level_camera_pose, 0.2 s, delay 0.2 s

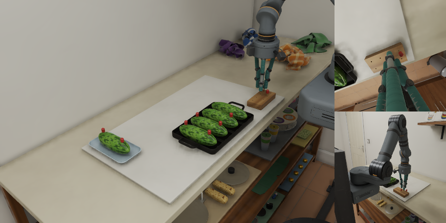R 359 595 1181, 0 100 1, 35 -1 94, 21. Base. Camera 671, -3 51 86, 100 6 0
R590649545500600501535499594021 B500500500

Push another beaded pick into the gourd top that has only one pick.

R590651545500600501535499593021
